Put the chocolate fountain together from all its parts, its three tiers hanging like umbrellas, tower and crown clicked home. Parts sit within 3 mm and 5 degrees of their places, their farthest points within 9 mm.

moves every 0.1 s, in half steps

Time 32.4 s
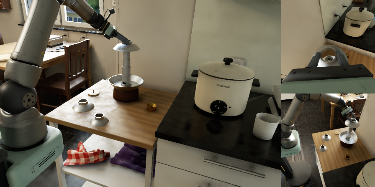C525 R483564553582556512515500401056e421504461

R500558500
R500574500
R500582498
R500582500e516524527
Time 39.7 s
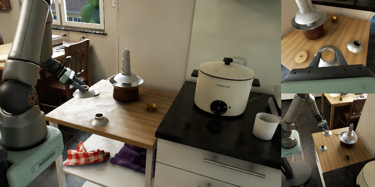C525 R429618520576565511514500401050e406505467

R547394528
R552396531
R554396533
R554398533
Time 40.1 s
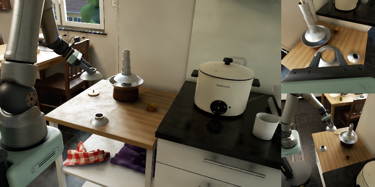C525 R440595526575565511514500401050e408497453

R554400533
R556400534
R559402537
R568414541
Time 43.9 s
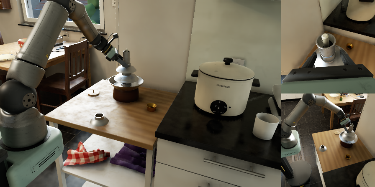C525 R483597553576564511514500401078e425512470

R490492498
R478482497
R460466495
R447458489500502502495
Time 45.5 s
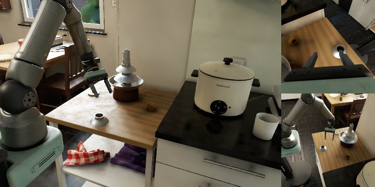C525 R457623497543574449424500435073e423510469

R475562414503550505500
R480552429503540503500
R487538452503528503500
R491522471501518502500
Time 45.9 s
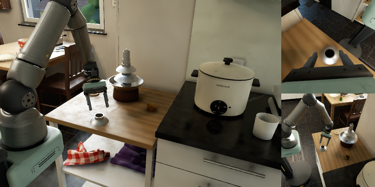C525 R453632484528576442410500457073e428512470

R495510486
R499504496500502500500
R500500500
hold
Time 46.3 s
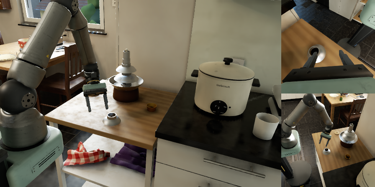C525 R453634483525576441408500461073e429513470

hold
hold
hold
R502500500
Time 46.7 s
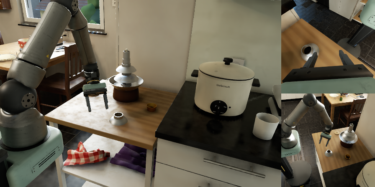C525 R453634483525576441408500461073e429513470

R512500503500496500500
R524500504500492500500
R546500505500484500500
R566500508502478500500
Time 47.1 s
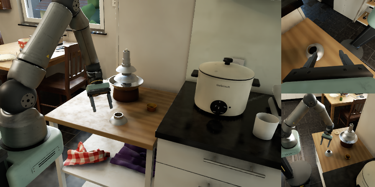C525 R460634484531576443412500452073e430513469

R576500510502474500500
R574500510500474500500
R553500509500482500500
R532500506500488500500
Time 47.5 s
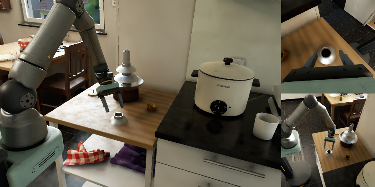C525 R474634486539577449421500439073e434513468

R516500502
hold
hold
hold
R502506499
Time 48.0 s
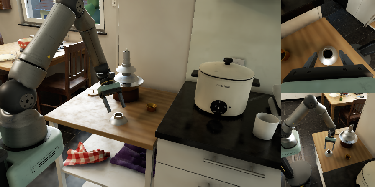C525 R475634486540577450422500438073e434514468

R505516495
R510528492
R510534492
R508530494
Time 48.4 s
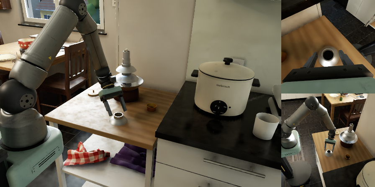C525 R477639484539577450422500438073e436517470

R503520497
R500510498
hold
R500500500
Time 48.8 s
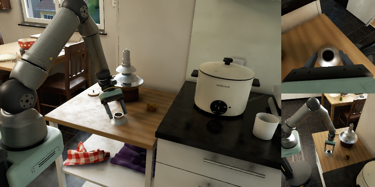C525 R478642484540577450422500438073e437518472

R500500500500500500460
R500500500500500500460
R500500500500500500460
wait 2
R500500500500500500463
hold
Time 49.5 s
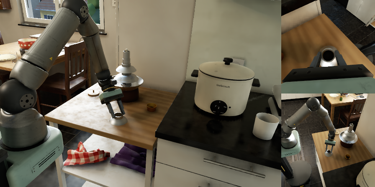C525 R478642484540577450422500438045e437518472

hold
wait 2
R500488500
R500472500
R500448502
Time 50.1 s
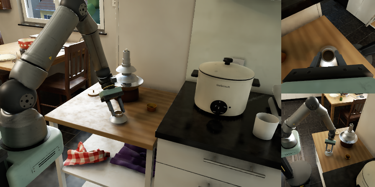C525 R478638484540577450422500438045e437516470

R501426504500498500500
R503406515500494500500
R504394528498490500500
R503392546498486500500
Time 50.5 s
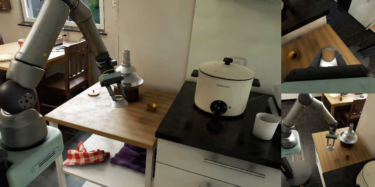C525 R478616489543577452425500433045e431507460

R507396557500482500500
R507400565500478500500
R508402568500476498500
R508402570500476498500
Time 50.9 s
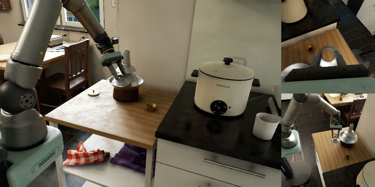C525 R479594503550577460438500422045e426501454

R508402568500478500500
R506402569500478500500
R505406571500476500500
R507412580499478498500
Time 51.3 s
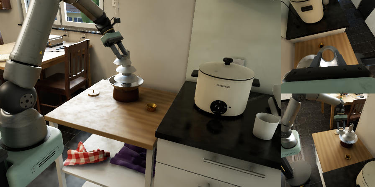C525 R481573518556577469452500412045e424500453

R509424589499480498500
R508446603500484500500
R509468609500488500500
R508492603500492498500
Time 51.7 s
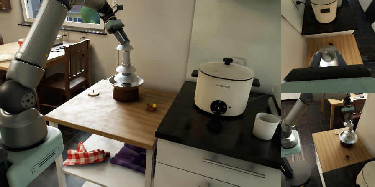C525 R483562541559577475462499408045e427508465

R506506586500494498500
R504510559
R504508536
R503504515
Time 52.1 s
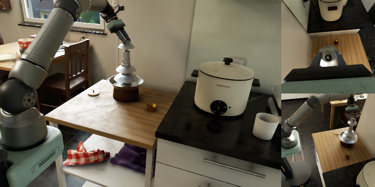C525 R483564552560577476463500407045e428519477

R501502504
hold
hold
R500510500
R500522500
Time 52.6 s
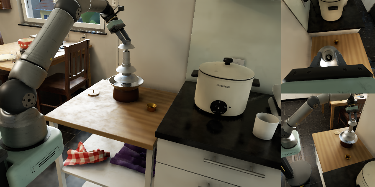C525 R484565552560577476463500407045e428520478

R500536500
R498544500
R498538500
R500530500
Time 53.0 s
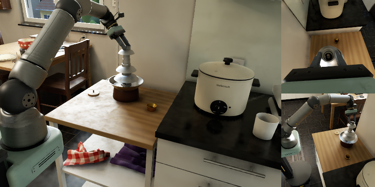C525 R483573552560577476463500407045e429520478

R500530500
R500534500e497504505
R500538500e496504507
R500540502
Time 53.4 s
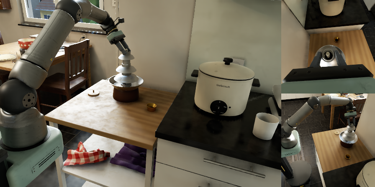C525 R483580552560577476463500407045e429521479

R500530500
R500518500
hold
R500502500
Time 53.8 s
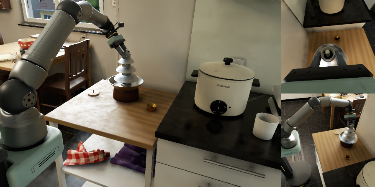C525 R483585552560577476463500407045e429522480

hold
hold
R500502500500500500528
hold
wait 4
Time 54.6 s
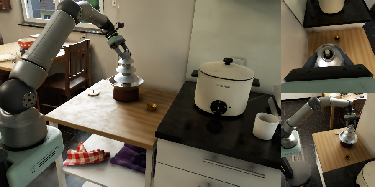C525 R483585552560577476463500407073e429522480

R493490502
R484480506
R471464511
R464450514500500500511
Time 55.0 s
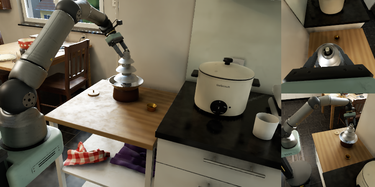C525 R480581554560577476463500407073e428522480

R469448507501500502500
R487456495503498505500
R516470477504494509500
R540480462503492513500
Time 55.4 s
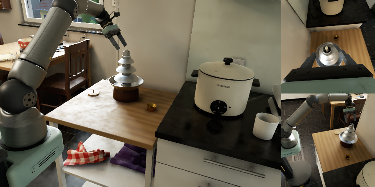C525 R477571553557579479466500406084e427517476

R562490447504490517500
R577494436506488520500
R583494429507488520500
R585494428507488520500
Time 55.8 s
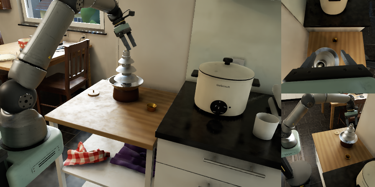C525 R493569539547587487473500404084e435510462

R585498428505486522500
R583502427505486522500
R578520432504488519500
R570540441502490517500
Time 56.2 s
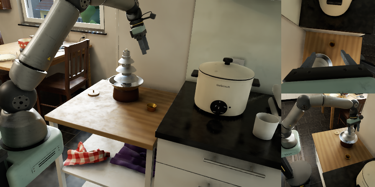C525 R511571524534594495483500401084e445507450

R554568453503492515500
R539590466502494511500
R521604480501496506500
R510612492
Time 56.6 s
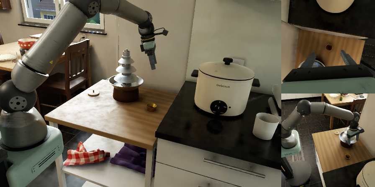C525 R520589516526597497488500401084e454512446

R503614497
R500616500
R498616501
R498614501
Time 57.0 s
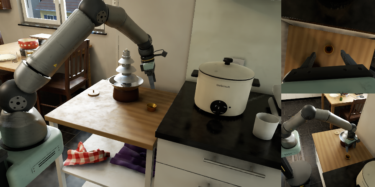C525 R520615516526597497488500401084e460519450

R500598500
R500580500
R500556500
R500534500
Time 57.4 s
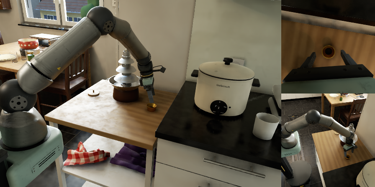C525 R520633516526597497488500401084e464526454

R500516500
hold
hold
hold
hold
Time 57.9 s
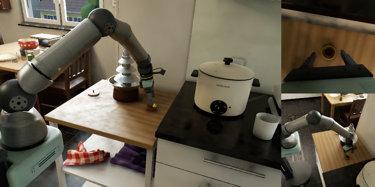C525 R520635516526597497488500401084e465527455

R502508500
R502518499
R504530499
R504536499
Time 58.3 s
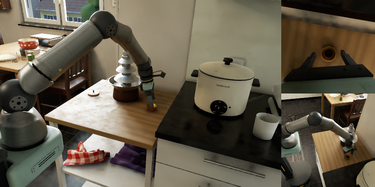C525 R521640516526597497488500401084e466529455

R504532499
R502522499
R500512500
R500504500
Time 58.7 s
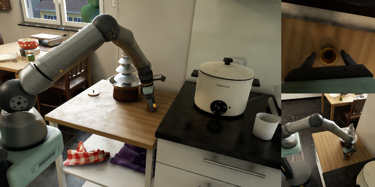C525 R521644516526597497488500401084e468532457

hold
R500500498500500500460
R500500500500500500460
R500500500500500500475
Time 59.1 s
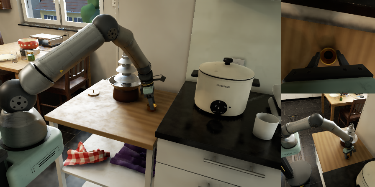C525 R522644516526597497488500401055e468532457

hold
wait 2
R500486500
R500470500e489482495
R500444502e484470490
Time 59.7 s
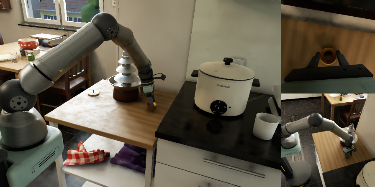C525 R521642516526597497488500401055e467530456

R497420503e479462483
R489398510
R481388518
R473384528
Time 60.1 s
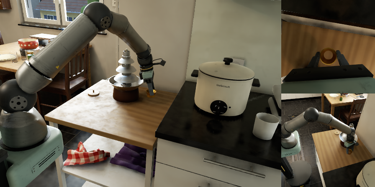C525 R519620518526597497489500401055e461521452

R465386535
R460390540
R462392540
R462392540e464480512
